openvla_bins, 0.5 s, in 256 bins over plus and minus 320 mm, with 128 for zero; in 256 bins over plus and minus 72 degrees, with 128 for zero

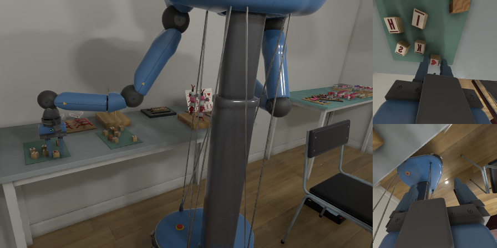R 319 -30 1379, -6 94 34, 97 -2 22, 94. L -546 116 1014, -6 94 34, 87 -12 47, 32. Base. Camera 512, 6 -94 -34

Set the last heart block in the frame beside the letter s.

128 128 128 128 128 128 255 128 128 128 127 128 128 49 128 128 128
